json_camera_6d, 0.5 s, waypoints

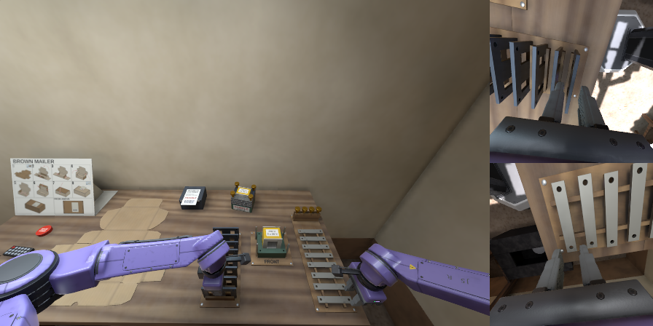R 353 433 548, 0 83 56, 1 -56 83, 28. L -85 388 533, 0 83 56, -1 56 -83, 26. Base. Camera 1564, 0 -83 -56
{"right": {"position": [0.353, 0.433, 0.548], "rotation": [-1.000, -0.005, 0.008, 0.009, -0.557, 0.830], "gripper": 0.028}, "left": {"position": [-0.085, 0.388, 0.533], "rotation": [1.000, 0.004, -0.007, -0.008, 0.556, -0.831], "gripper": 0.026}, "base": [0.000, 0.000, 0.000]}

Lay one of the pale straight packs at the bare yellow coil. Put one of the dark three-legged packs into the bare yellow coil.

{"right": {"position": [0.359, 0.459, 0.566], "rotation": [-1.000, -0.004, 0.009, 0.010, -0.558, 0.830], "gripper": 0.028}, "left": {"position": [-0.085, 0.409, 0.548], "rotation": [1.000, 0.004, -0.008, -0.009, 0.556, -0.831], "gripper": 0.026}, "base": [0.000, 0.000, 0.001]}
